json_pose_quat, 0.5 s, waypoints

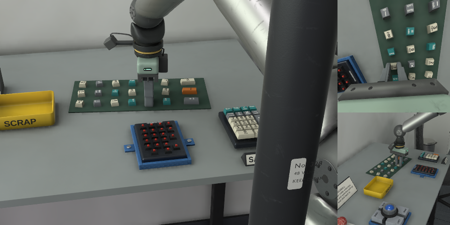R 686 168 17, 0 0 -100, 99 -17 0, 18. Camera -424 318 647, 84 -15 -51, -18 -98 0
{"arm": {"position": [0.686, 0.168, 0.017], "rotation": [0.000, 0.764, 0.645, 0.001], "gripper": 0.018}}

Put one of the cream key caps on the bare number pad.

{"arm": {"position": [0.670, 0.171, 0.047], "rotation": [0.001, 0.755, 0.655, 0.001], "gripper": 0.013}}
